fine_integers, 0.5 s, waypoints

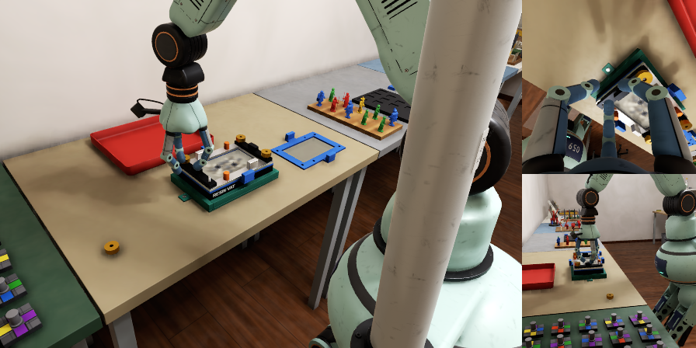R 425 122 96, 1 0 -100, 26 -97 0, 32, tips 0 -24 147, 21 12 147, -21 12 147. Base. Camera -133 478 509, 57 -61 -55, -69 -72 8
42544,12223,9635,-31126,-4061,-102,3245,0,-2440,14708,2130,1165,14680,-2089,1180,14679,0,0,0

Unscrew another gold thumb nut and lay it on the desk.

44863,239,9635,-30019,9419,-40,3262,0,-2490,14684,2123,1152,14684,-2140,1187,14699,-73,-14,1
